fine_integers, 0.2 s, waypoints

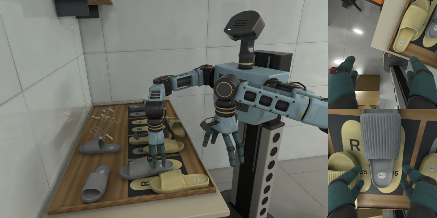R 518 -8 71, 0 0 -100, -28 -96 0, 85, tips 19 -51 131, 19 51 131, -19 51 131, -19 -51 131. L 396 243 200, 0 0 -100, 0 -100 0, 112, tips 19 66 131, 19 -66 131, -19 -66 131, -19 66 131. Base. Camera 852 701 599, -44 -82 -37, -88 48 -3
51752,-841,7109,-31092,4462,-3,8541,1866,-5088,13080,1857,5073,13147,-1857,5084,13113,-1857,-5088,13119,39635,24337,20030,31410,2,-28,11170,1857,6610,13104,1857,-6607,13105,-1857,-6607,13105,-1857,6614,13101,0,0,0

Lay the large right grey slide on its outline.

51719,-838,3563,-31083,4450,-47,8586,1865,-5110,13077,1857,5111,13142,-1857,5059,13104,-1857,-5126,13114,39639,24357,20019,31403,2,-36,11170,1857,6610,13104,1857,-6607,13105,-1857,-6607,13105,-1857,6614,13101,-5,-5,2
